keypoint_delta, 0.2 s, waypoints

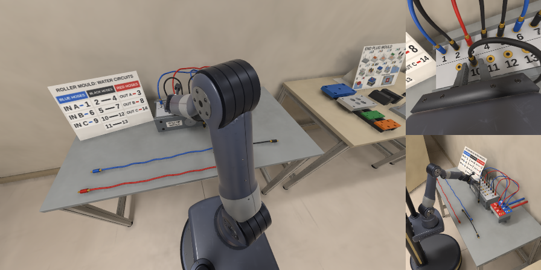R -146 483 602, -16 65 75, 98 -1 21, 25. Base. Head -11 50. Camera 1425, 0 77 64, 100 0 0

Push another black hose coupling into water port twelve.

R504473469504502499504501499
